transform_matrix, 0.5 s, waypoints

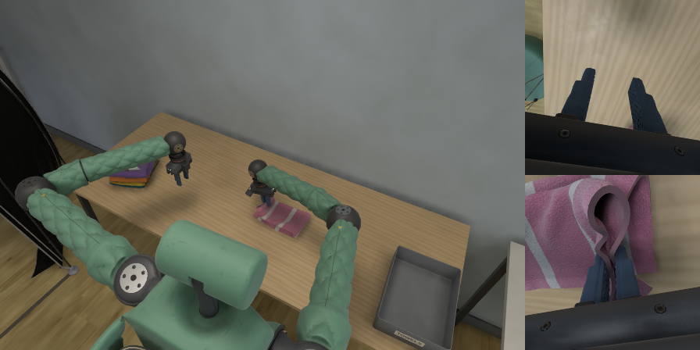R 799 260 52, 0 -24 -97, -1 97 -24, 9. L 590 569 241, 0 0 -100, 100 1 0, 38. Base. Camera -189 -260 1332, 63 35 -70, 49 -87 1
right matrix: -1.000 -0.013 0.001 0.799 -0.013 0.971 -0.239 0.260 0.002 -0.239 -0.971 0.052; gripper: 0.009
left matrix: -0.010 1.000 0.003 0.590 1.000 0.010 -0.001 0.569 -0.001 0.003 -1.000 0.241; gripper: 0.038
base: 0.000 0.000 0.000

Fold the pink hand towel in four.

right matrix: -1.000 -0.011 0.006 0.799 -0.012 0.958 -0.288 0.269 -0.002 -0.288 -0.958 0.028; gripper: 0.024
left matrix: -0.010 1.000 0.003 0.590 1.000 0.010 0.000 0.569 -0.001 0.003 -1.000 0.241
